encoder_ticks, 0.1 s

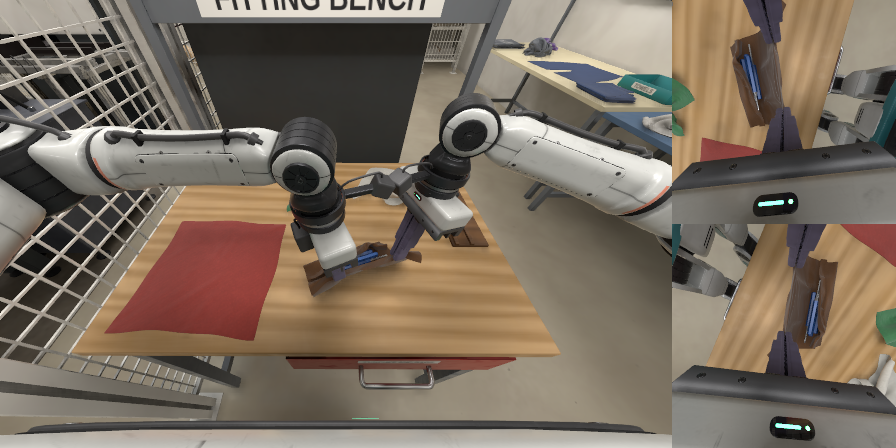R joints 79 41 -73 111 90 -96 -40, 407 -128 992, -5 13 -99, 94 34 0, 2. L joints 90 21 -87 114 88 -85 23, 363 -3 991, 5 -13 -99, -94 -34 0, 2. Torso joints 409. Base. Head 0 49. Camera 148 0 1375, 66 0 -75, 0 -100 0
2942,2509,1214,3311,3076,958,1590,2,3072,2282,1055,3340,3050,1081,2306,2,409,0,0,2048,2048,2602

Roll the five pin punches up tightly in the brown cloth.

2960,2473,1218,3248,3077,945,1565,0,3080,2296,1068,3299,3067,1071,2252,0,409,0,0,2048,2048,2601
